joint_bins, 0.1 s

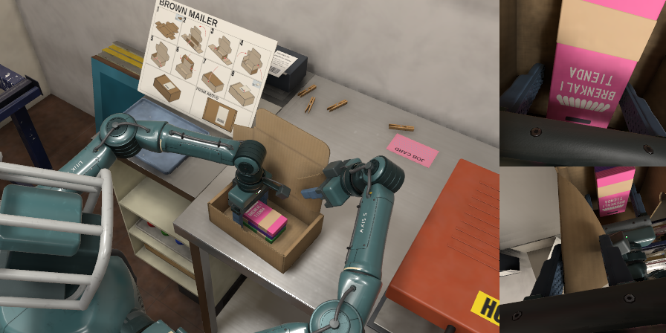R joints 111 43 -95 64 -39 86 -63, 548 -189 162, 0 70 -71, -100 0 0, 38. L joints 105 0 -98 68 107 -89 -23, 485 -59 15, 0 -1 -100, -100 0 0, 83. Torso joints 267. Base. Camera -92 -545 1041, 51 43 -75, 64 -77 0

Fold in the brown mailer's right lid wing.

127 127 128 126 129 128 127 56 128 128 128 128 128 128 128 194 128 128 128 128
